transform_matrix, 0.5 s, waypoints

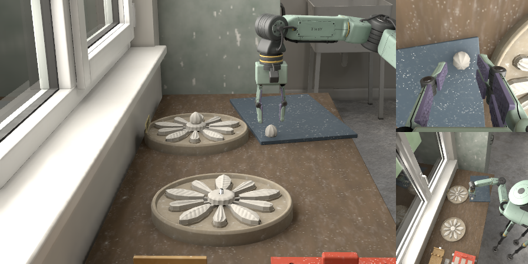R 673 -57 75, 0 0 -100, 94 33 0, 47. Base. Camera 268 1576 582, 34 -89 -31, -94 -35 -3
matrix: -0.333 0.943 -0.001 0.673 0.943 0.333 0.000 -0.057 0.000 -0.002 -1.000 0.075; gripper: 0.047
base: 0.000 0.000 0.000

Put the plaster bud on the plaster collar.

matrix: -0.330 0.944 -0.001 0.673 0.944 0.330 0.001 -0.059 0.001 -0.001 -1.000 0.034
